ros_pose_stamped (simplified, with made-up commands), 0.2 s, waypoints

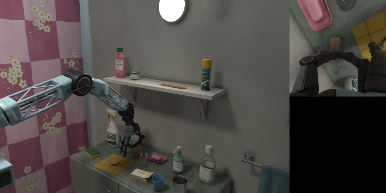R 994 29 70, 21 -10 -97, -88 41 -23, 0, tips 0 -11 158, 30 100 174, 0 8 160, -30 100 174. Camera -118 -974 805, 75 62 -25, 64 -77 -1
pose: {position: {x: 0.9938, y: 0.0292, z: 0.0702}, orientation: {x: -0.535, y: 0.837, z: -0.100, w: 0.062}}
gripper: {position: 0.0000}
thumb: {thumb_x: 0.0000, thumb_y: -0.0114, thumb_z: 0.1577}
index: {index_x: 0.0303, index_y: 0.1002, index_z: 0.1738}
middle: {middle_x: 0.0000, middle_y: 0.0082, middle_z: 0.1598}
ring: {ring_x: -0.0303, ring_y: 0.1001, ring_z: 0.1736}

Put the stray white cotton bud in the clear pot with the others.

pose: {position: {x: 0.9906, y: 0.0252, z: 0.0739}, orientation: {x: -0.543, y: 0.830, z: -0.114, w: 0.051}}
gripper: {position: 0.0002}
thumb: {thumb_x: 0.0000, thumb_y: -0.0086, thumb_z: 0.1564}
index: {index_x: 0.0303, index_y: 0.0997, index_z: 0.1740}
middle: {middle_x: 0.0000, middle_y: 0.0043, middle_z: 0.1576}
ring: {ring_x: -0.0303, ring_y: 0.1005, ring_z: 0.1733}
